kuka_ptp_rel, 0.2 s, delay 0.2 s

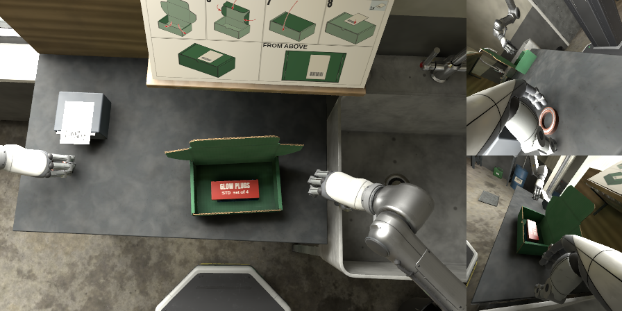R joints 8 54 -29 124 60 -60 -16, 479 -259 116, 0 0 -100, 50 87 0, 40, tips 14 23 134, 25 79 136, 6 79 135, -11 80 131. L joints 41 60 -88 47 -20 61 29, 569 454 17, 24 -11 -96, 19 98 -6, 70, tips 11 -6 134, 25 -93 136, 7 -92 136, -11 -93 132. Torso joints 863. Base. Camera 381 -25 1079, 20 0 -98, 1 -100 1

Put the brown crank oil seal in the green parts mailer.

R: GRIP(39.5)
L: PTP_REL {A1 -0.01, A2 0.03, A3 0.01, A4 0.05, A5 0.00, A6 -0.02, A7 0.00}
L: GRIP(57.8)
L: SET_thumb({thumb_x 0.1, thumb_y -1.8, thumb_z 0.0})
L: SET_index({index_x 0.0, index_y 2.8, index_z 0.0})
L: SET_middle({middle_x 0.0, middle_y 3.1, middle_z 0.0})
L: SET_ring({ring_x 0.0, ring_y 3.0, ring_z 0.0})
